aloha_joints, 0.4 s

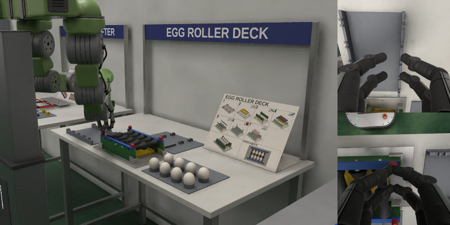R joints -51 20 23 70 120 148 83, 392 187 957, 0 1 -100, 4 100 1, 0, tips 19 -6 147, 18 4 146, -18 5 146, -18 -6 146. L joints 32 15 54 38 129 136 -86, 515 472 990, 0 0 -100, 100 -5 0, 22, tips 18 18 147, 18 -19 147, -18 -19 147, -18 19 146. Torso joints 792. Base. Camera -534 -1260 1434, 67 71 -23, 73 -68 0
[0.561, 0.257, 0.938, 0.668, 2.249, 2.372, -1.500, 0.17, 0.018, 0.018, 0.147, 0.018, -0.019, 0.147, -0.018, -0.019, 0.147, -0.018, 0.019, 0.146, -0.885, 0.348, 0.405, 1.219, 2.100, 2.582, 1.445, 0.00, 0.019, -0.006, 0.147, 0.018, 0.004, 0.146, -0.018, 0.005, 0.146, -0.018, -0.006, 0.146, 0.792, 0.000, 0.000, 0.000]

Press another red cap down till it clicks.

[0.561, 0.251, 0.948, 0.669, 2.244, 2.378, -1.505, 0.17, 0.018, 0.019, 0.147, 0.018, -0.019, 0.147, -0.018, -0.018, 0.147, -0.018, 0.018, 0.146, -0.888, 0.318, 0.476, 1.207, 2.023, 2.665, 1.375, 0.00, 0.019, 0.002, 0.144, 0.018, -0.006, 0.142, -0.018, -0.004, 0.142, -0.018, 0.003, 0.142, 0.792, 0.000, 0.000, 0.001]
